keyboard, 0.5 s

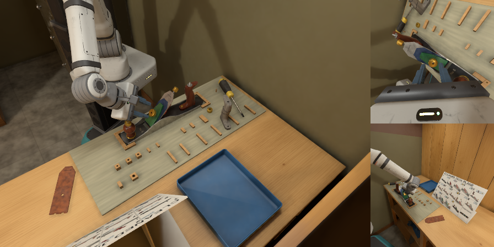R -130 592 578, 52 76 39, -16 54 -82, 33. Camera 1510, 1 75 66, 100 -1 0

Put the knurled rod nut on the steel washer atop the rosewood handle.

> d27 r32 w8 k32 q47 l15
